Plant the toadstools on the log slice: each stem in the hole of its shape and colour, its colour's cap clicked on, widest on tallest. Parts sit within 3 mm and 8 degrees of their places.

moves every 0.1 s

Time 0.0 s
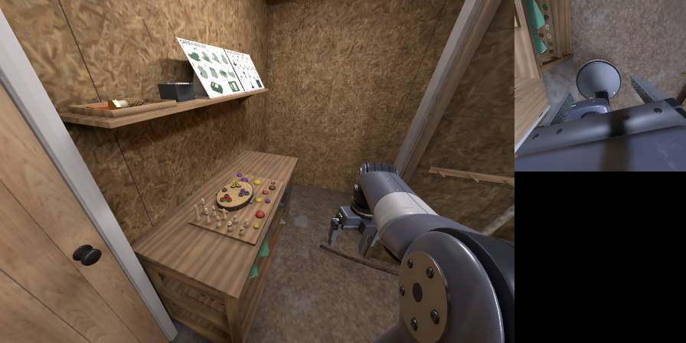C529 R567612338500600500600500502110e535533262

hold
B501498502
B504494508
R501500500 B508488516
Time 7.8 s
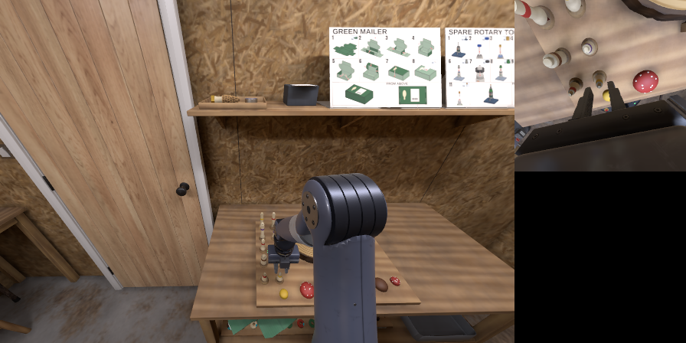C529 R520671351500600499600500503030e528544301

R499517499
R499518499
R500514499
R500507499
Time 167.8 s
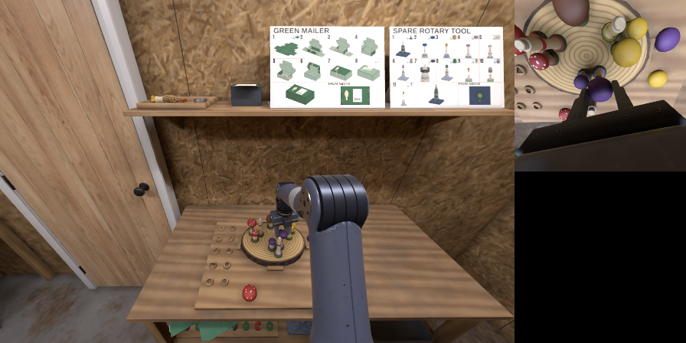C529 R524655383500600499596500528044e530550312

R500502501
R499505503
R499506502
R500506500
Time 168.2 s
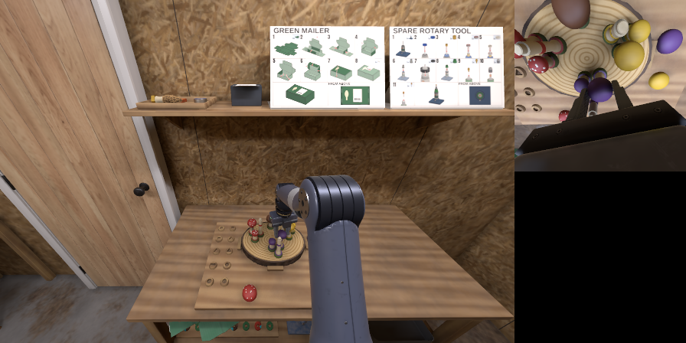C529 R523658384500600499596500528044e529551313

R501507499
R501507499
R501504499
hold
hold
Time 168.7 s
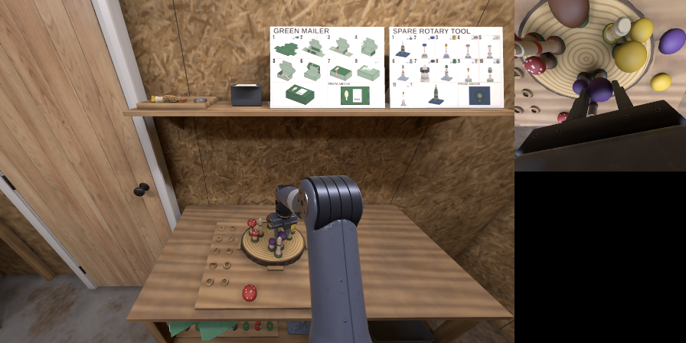C529 R523659384500600499596500528044e529552315

R500502499500500500510
R500502499500500500508
hold
R501499499
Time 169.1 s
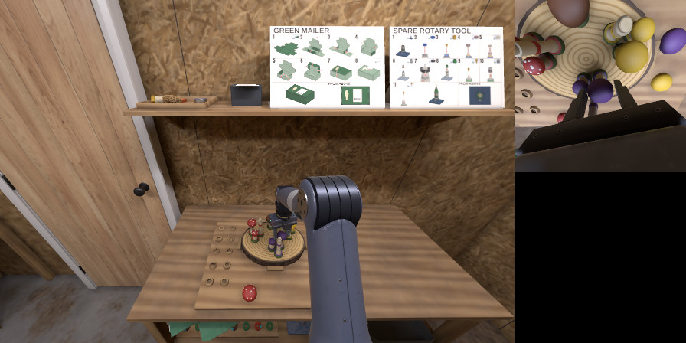C529 R523660384500600499596500528052e529553315

R501492499
R501482499
R500481499501500500468
R500490499
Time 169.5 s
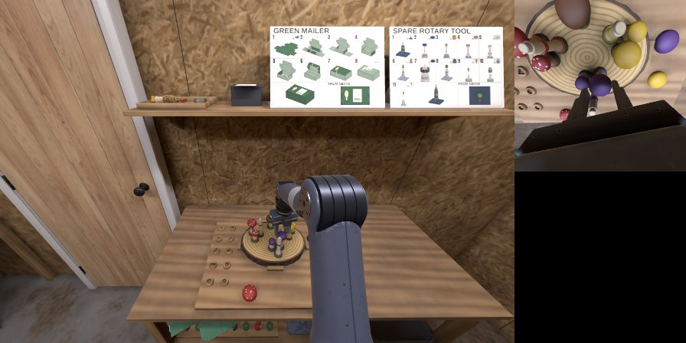C529 R523654384500600500596500528038e529551312

R501497499
hold
hold
hold
R500502499
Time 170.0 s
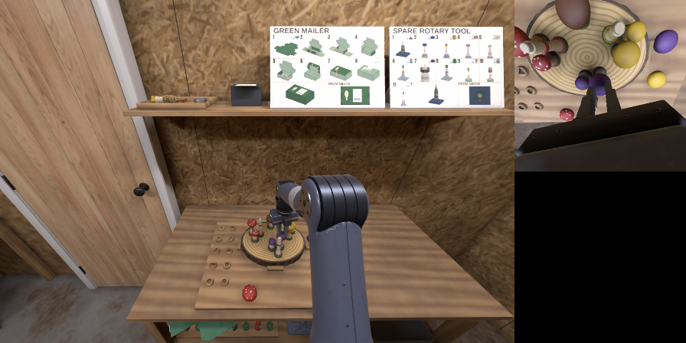C529 R524654384500600500596500528020e530550312

R500506499
R500510499
R501513499
R501514499
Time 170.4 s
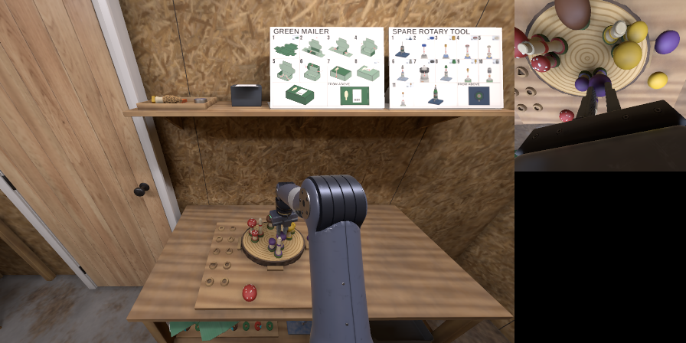C529 R523656384500600501596500528020e529551313

R501514498
R501510498
R501504498
R501501499
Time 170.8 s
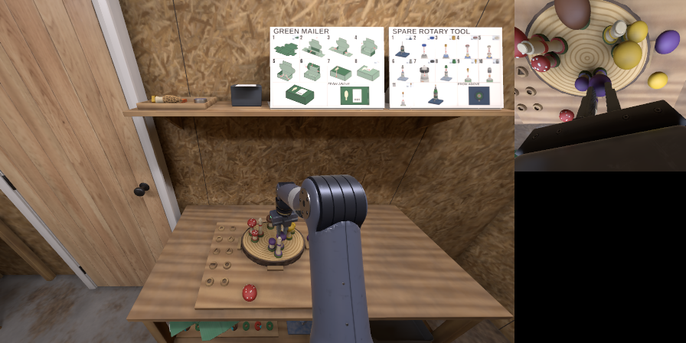C529 R523655384500600500596500528020e530551313

hold
hold
hold
R500490499
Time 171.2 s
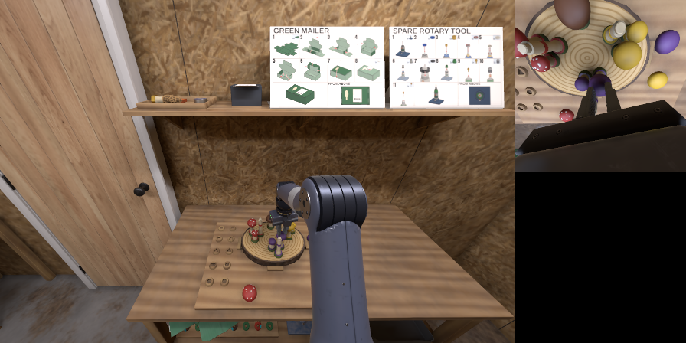C529 R524655384500600500596500528020e530551312

R503480498500501500540
R518481495500504500540
R535491492500507500540
R543504491500509500540
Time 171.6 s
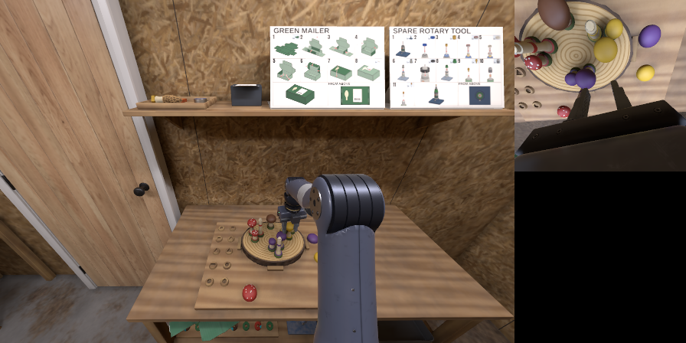C529 R534649382500600500598500520046e533548308

R544515490500511500500
R543521490500512500500
R542523491500512500500
R541526491500512499500
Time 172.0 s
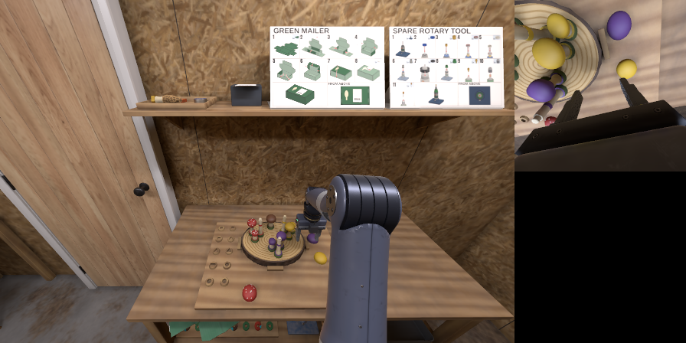C529 R552659378499600500600501502072e541549310

R539528492500512499500
R537531491500512500500
R532532493501510500500
R522530495501507499500
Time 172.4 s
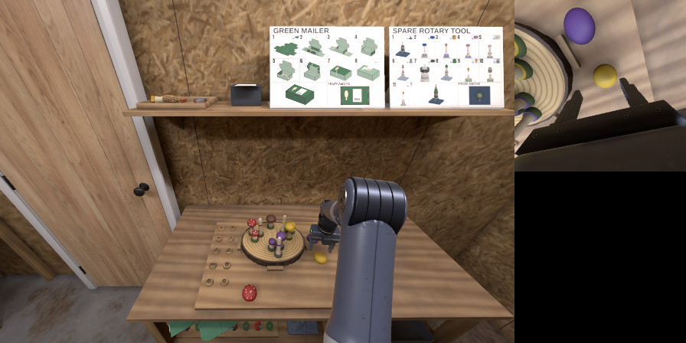C529 R567673375499600500599501486072e550554315

R511524497500503499500
R504512498500501500500
R501503499
hold
hold
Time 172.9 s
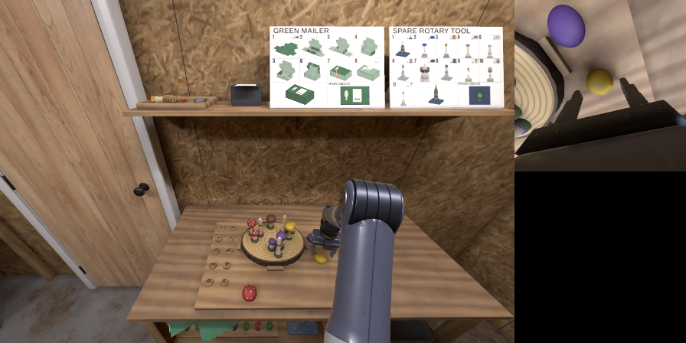C529 R569678374500600500599500484072e552557318

hold
hold
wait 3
R499509500
R499518501
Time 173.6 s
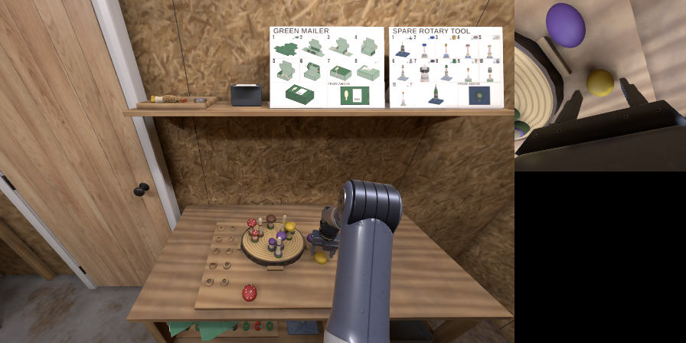C529 R569681374500600500599500484072e552558319

R500519501
R500515500
R500508499
R500502499
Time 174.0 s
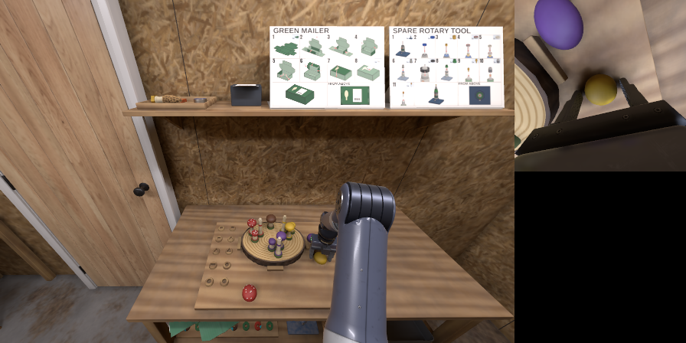C529 R569686375500600500599500484072e553562322

hold
R500499499500500500460
R500499499500500500460
R500499499500500500460
R500499499500500500460
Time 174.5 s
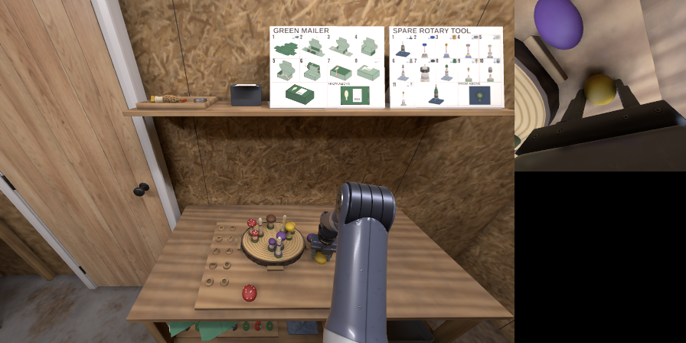C529 R569686375500600500599500484056e553562322

R500499500500500500490
R500499500500500500490
R500500499500500500490
hold
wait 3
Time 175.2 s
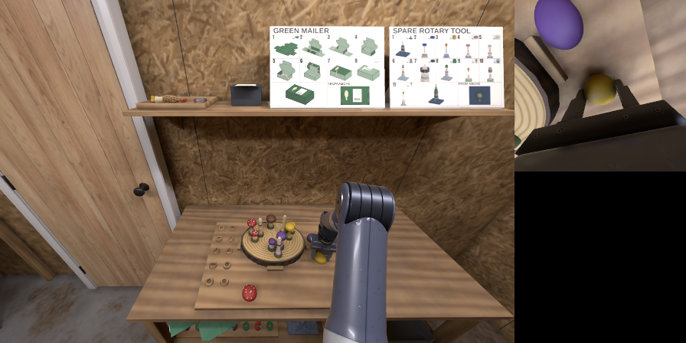C529 R569686375500600500599500484056e553562322

R499486500
R497471502
R490459507500501500500
R483455513500502500500
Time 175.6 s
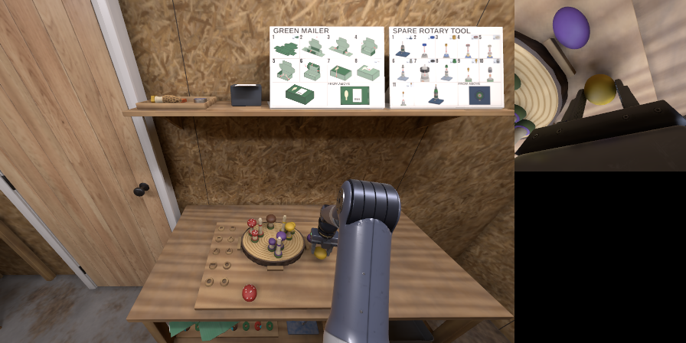C529 R567675376500600500599500484056e550557318

R476455518500502500500
R472460521500502500500
R468463525500502500500
R466466527500502500500
